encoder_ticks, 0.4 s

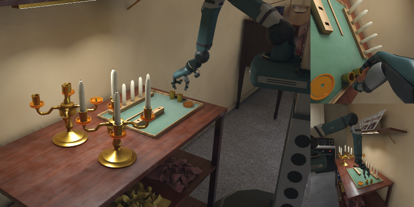R joints 16 51 121 -33 -27, 534 -138 851, 2 -29 -96, 100 9 0, 27, tips 15 18 124, 15 76 125, 6 44 74. Torso joints 735. Base. Camera 36 1520 1503, 33 -86 -40, -93 -37 2
2230,2631,3428,1678,1746,27,15,18,124,15,76,125,6,44,74,735,0,0,2048

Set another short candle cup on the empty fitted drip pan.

2234,2648,3419,1670,1742,26,15,18,124,15,76,125,6,43,75,735,0,0,2048
